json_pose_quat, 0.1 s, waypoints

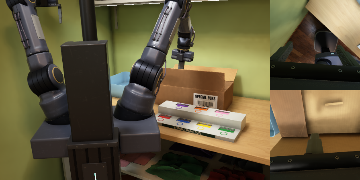R 455 -421 200, 11 9 -99, -55 -83 -13, 0. L 457 265 504, 0 0 -100, 0 -100 0, 110. Base. Camera -997 -123 565, 95 -3 -30, -4 -100 -4
{"right": {"position": [0.455, -0.421, 0.200], "rotation": [0.058, -0.955, 0.290, -0.038], "gripper": 0.000}, "left": {"position": [0.457, 0.265, 0.504], "rotation": [0.000, 1.000, 0.000, -0.001], "gripper": 0.110}, "base": [0.000, 0.000, 0.000]}

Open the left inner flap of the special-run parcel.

{"right": {"position": [0.493, -0.460, 0.171], "rotation": [0.197, -0.936, 0.284, -0.067]}, "left": {"position": [0.457, 0.264, 0.504]}}
